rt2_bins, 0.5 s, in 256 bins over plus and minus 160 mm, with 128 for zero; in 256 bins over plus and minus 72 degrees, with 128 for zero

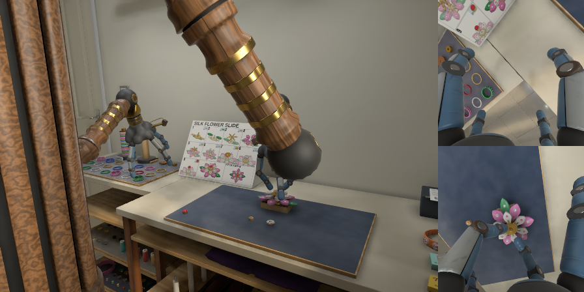R 649 -205 98, 0 0 -100, 46 -89 0, 27, tips 0 -23 179, 146 0 158, 0 23 179, -146 0 158. L 582 354 144, 34 0 -94, 0 -100 0, 195, tips 0 110 179, 110 0 179, 0 -110 179, -110 0 179. Base. Camera -298 -603 470, 81 55 -21, 55 -83 -4

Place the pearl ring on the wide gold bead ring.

0 113 123 136 128 128 136 233 128 132 128 128 128 128 128 124 128 128 128 128 128 128 128 128 128 128 0 128 128 128 128 128 128 128 128 128 128 128 128 128 128 128
